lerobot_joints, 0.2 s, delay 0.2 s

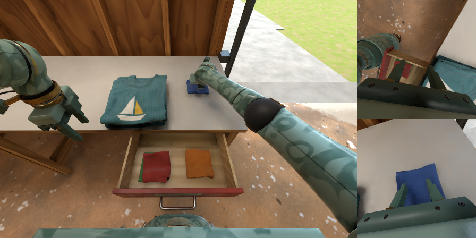R joints 79 1 -63 32 45 -55 -127, 792 -114 852, 70 0 -72, 0 -100 0, 49. L joints 105 72 -88 129 133 -115 16, 392 303 971, 0 0 -100, 98 18 0, 56. Torso joints 268. Base. Head 0 52. Camera 171 0 1296, 62 0 -78, 0 -100 0
{"right_j1.pos": 78.9, "right_j2.pos": 1.3, "right_j3.pos": -62.9, "right_j4.pos": 32.3, "right_j5.pos": 45.1, "right_j6.pos": -54.9, "right_j7.pos": -126.5, "right_grip.pos": 45, "left_j1.pos": 104.8, "left_j2.pos": 71.7, "left_j3.pos": -87.6, "left_j4.pos": 128.7, "left_j5.pos": 133.2, "left_j6.pos": -115.3, "left_j7.pos": 15.9, "left_grip.pos": 51, "t1.pos": 267.6, "forward.pos": 0.0, "left.pos": 0.0, "turn_left.pos": 0.0, "pan.pos": 0.0, "tilt.pos": 51.5}

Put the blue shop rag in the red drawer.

{"right_j1.pos": 78.2, "right_j2.pos": 0.6, "right_j3.pos": -63.4, "right_j4.pos": 30.6, "right_j5.pos": 44.2, "right_j6.pos": -52.8, "right_j7.pos": -126.8, "right_grip.pos": 45, "left_j1.pos": 104.8, "left_j2.pos": 71.7, "left_j3.pos": -87.6, "left_j4.pos": 128.8, "left_j5.pos": 133.2, "left_j6.pos": -115.3, "left_j7.pos": 15.9, "left_grip.pos": 51, "t1.pos": 267.7, "forward.pos": 0.1, "left.pos": 0.0, "turn_left.pos": 0.0, "pan.pos": 0.0, "tilt.pos": 51.5}
